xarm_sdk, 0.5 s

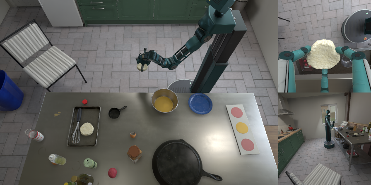R 545 63 998, 7 -12 -99, -77 63 -13, 74, tips 0 -50 153, 37 22 153, -37 21 153. Base. Camera 565 1038 2306, 1 -48 -88, -100 2 -2
arm.set_servo_cartesian([544.9, 63.2, 997.6, -172.5, -2.8, -129.7])
arm.set_gripper_position(426)
arm.move_thumb(0.0, -50.1, 152.7)
arm.move_index(37.3, 21.5, 152.8)
arm.move_middle(-37.2, 21.5, 152.7)
base.move(0.0, 0.0, 0.0)

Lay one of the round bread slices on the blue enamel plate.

arm.set_servo_cartesian([545.2, 63.5, 997.5, -172.5, -2.9, -129.7])
arm.set_gripper_position(406)
arm.move_thumb(0.0, -48.5, 152.5)
arm.move_index(35.1, 20.4, 152.3)
arm.move_middle(-35.0, 20.4, 152.2)
base.move(-136.7, 1.2, -1.0)
